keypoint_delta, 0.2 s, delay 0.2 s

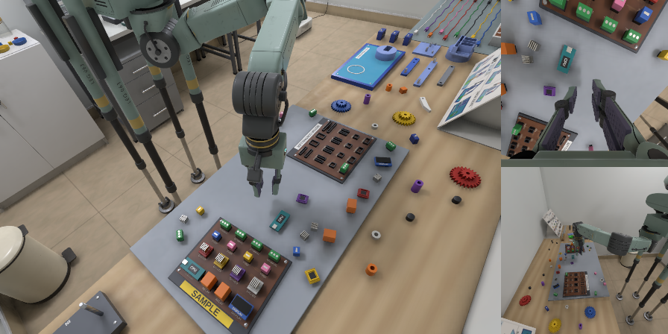R -13 491 369, 0 100 0, -97 0 24, 26. Base. Camera 570, -8 75 66, 99 10 0

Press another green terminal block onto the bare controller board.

R409500464500500508498500488 B500500500
